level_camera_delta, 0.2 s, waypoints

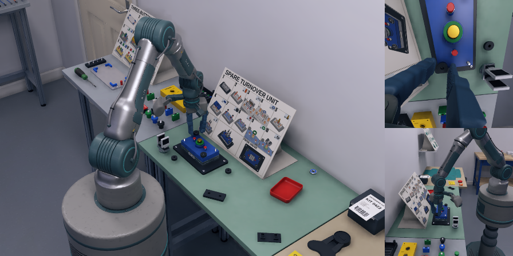R -28 1282 1768, 0 100 -1, -98 0 -20, 29. Base. Camera 2218, -1 58 81, 100 2 0

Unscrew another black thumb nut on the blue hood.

R500504507501560500500 B500500500
